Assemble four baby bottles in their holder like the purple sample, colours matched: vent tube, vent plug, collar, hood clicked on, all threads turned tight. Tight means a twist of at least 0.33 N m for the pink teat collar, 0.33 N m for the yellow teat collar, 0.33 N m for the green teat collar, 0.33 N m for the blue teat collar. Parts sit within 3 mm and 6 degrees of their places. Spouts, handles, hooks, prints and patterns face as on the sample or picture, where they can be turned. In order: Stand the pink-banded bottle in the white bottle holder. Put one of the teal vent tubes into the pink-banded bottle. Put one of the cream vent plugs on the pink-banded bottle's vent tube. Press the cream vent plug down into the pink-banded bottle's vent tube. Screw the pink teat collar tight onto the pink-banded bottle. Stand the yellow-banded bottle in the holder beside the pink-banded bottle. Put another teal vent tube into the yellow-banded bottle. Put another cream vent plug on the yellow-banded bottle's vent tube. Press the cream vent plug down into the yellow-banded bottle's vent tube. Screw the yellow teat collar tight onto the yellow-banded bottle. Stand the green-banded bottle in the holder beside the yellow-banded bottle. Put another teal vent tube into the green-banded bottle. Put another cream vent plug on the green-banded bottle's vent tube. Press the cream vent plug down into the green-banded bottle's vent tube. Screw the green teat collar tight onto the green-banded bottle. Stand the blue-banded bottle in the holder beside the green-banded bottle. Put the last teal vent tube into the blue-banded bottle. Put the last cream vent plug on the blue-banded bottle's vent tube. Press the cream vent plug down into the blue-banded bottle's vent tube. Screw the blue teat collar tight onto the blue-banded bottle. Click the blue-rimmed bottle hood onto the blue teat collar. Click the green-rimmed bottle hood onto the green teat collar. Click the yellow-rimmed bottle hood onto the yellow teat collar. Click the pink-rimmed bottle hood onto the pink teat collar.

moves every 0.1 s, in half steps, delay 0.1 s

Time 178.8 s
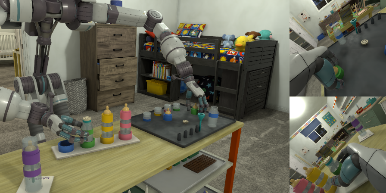C516 R442609497596526506506500400062t521517653i530600654m506600654e288557498 L581619615500600500431500573057t521481653i530404655m505403654e516494712

Lt500496500i500505500m500504500
Lt500496500i500505500m500504500
Lt500496500i500505500m500504500
Lt500496500i500505500m500504500
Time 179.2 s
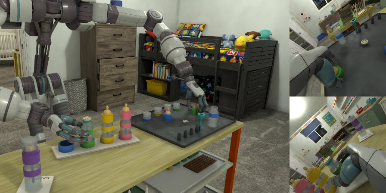C516 R442609497596526506506500400062t521517653i530600654m506600654e288557498 L581619615500600500431500573046t522476653i530410655m505409654e516494712

Lt500496500i500505500m500504500
Lt500500499i500501500m500504500
Lt501487497i500507498m500503499
Lt502473494i499515496m501506498
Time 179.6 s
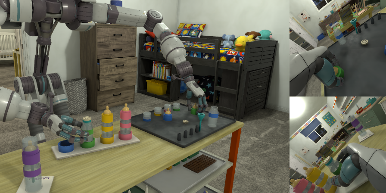C516 R442609497596526506506500400062t521517653i530600654m506600654e288557498 L581619615500600500431500573043t522476653i530413655m505412654e516494712

L500498500t503463489i499522493m501510496
L500484500m501511496
L496468497t503465489i500524493m501513496
L484448486
